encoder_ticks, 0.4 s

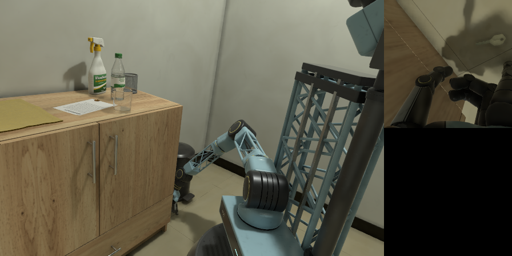R joints 100 83 38 88 -33 19 121, 388 -627 75, 46 6 -88, -89 6 -46, 0, tips 0 0 176, 30 123 158, 0 14 133, -30 14 133. Torso joints 10. Camera 470 762 1150, -15 -93 -34, -99 11 12
3184,2995,2476,3052,1676,2261,3428,0,0,0,176,30,123,158,0,14,133,-30,14,133,10

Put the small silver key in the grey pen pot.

3147,3013,2483,2979,1685,2291,3414,0,0,-1,176,30,123,158,0,15,133,-30,14,133,10
